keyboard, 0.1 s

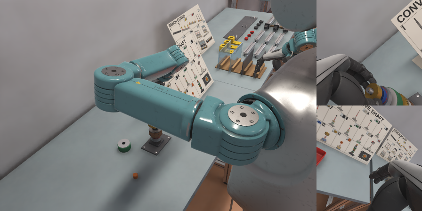R 430 630 984, 0 100 0, -54 0 84, 96, tips 15 -12 123, 21 106 124, 4 106 125. L -60 602 821, 0 100 0, 89 0 -46, 26, tips 14 -25 124, 24 -66 125, 6 -66 125. Base. Camera 844, -4 61 79, 100 6 0

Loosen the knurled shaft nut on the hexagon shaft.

L> f1 w1 q12 x16 thumb 1 -5 -2 index -1 2 -1 middle 0 2 -1
